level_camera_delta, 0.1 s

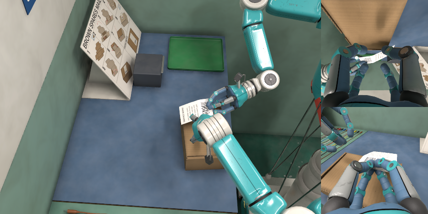R 169 903 752, -91 20 -37, -12 72 68, 0, tips 0 -7 123, 8 0 123, 0 7 124, -7 0 123. L 133 883 650, -2 79 62, -68 44 -58, 40, tips 0 26 123, 27 0 123, 0 -26 123, -26 0 123. Base. Camera 1821, 0 77 64, 100 0 0

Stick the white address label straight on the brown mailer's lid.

R510502472500499497500t500508495i492500495m500488494r509500495 L500498500500500500501t500500500i500500500m500500500r500500500 B500500500
